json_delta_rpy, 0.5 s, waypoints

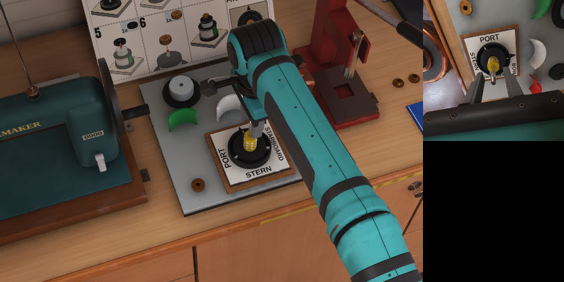R 721 129 135, 0 0 -100, 98 21 0, 37. Camera -4 323 1222, 54 -8 -84, -17 -99 -1

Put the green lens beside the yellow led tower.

{"arm": {"position": {"x": 11.4, "y": 68.7, "z": 20.6}, "rotation": {"roll": -0.1, "pitch": 0.0, "yaw": -5.1}, "grip": 0.25}}
